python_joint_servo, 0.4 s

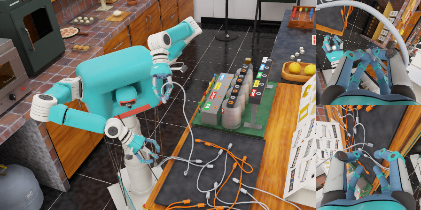R joints 107 53 -105 104 -90 22 70, 541 -54 166, 42 58 -70, -86 2 -51, 36, tips 0 -25 123, 24 0 123, 0 24 123, -24 0 123. L joints 134 39 -93 68 -68 64 86, 565 8 460, 61 -31 -73, 76 51 41, 5, tips 0 17 123, 6 0 117, 0 -1 117, -10 0 122. Torso joints 452. Base. Camera 1462 -352 1138, -75 28 -59, 42 90 -11
right.servo_j([1.868, 0.920, -1.834, 1.807, -1.575, 0.377, 1.216])
right.gripper.move(0.036)
right.move_thumb(0.000, -0.025, 0.123)
right.move_index(0.024, 0.000, 0.123)
right.move_middle(0.000, 0.024, 0.123)
right.move_ring(-0.024, 0.000, 0.123)
left.servo_j([2.335, 0.679, -1.630, 1.187, -1.179, 1.110, 1.493])
left.gripper.move(0.005)
left.move_thumb(0.000, 0.017, 0.123)
left.move_index(0.006, 0.000, 0.117)
left.move_middle(0.000, -0.001, 0.117)
left.move_ring(-0.010, 0.000, 0.122)
torso.move(0.452)
base.move(0.000, 0.000, 0.000)

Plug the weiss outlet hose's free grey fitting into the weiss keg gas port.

right.servo_j([1.868, 0.920, -1.834, 1.808, -1.576, 0.377, 1.216])
right.move_index(0.025, 0.000, 0.123)
right.move_middle(0.000, 0.025, 0.123)
right.move_ring(-0.025, 0.000, 0.123)
left.gripper.move(0.000)
left.move_thumb(0.000, -0.019, 0.092)
left.move_index(-0.028, 0.000, 0.081)
left.move_middle(0.000, 0.029, 0.081)
left.move_ring(0.029, 0.000, 0.075)
